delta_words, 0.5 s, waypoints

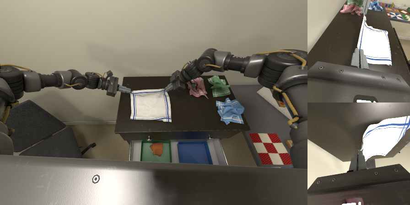R 83 567 466, -56 82 7, 2 10 -99, 2. L -157 575 461, 86 50 7, 2 10 -100, 2. Base. Camera 1052, 0 84 54, 100 0 0

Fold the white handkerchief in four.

R down 37 away 60 tipaway 3 close 2 L left 2 down 38 away 60 tipaway 2 tipleft 1 close 2 B500500500
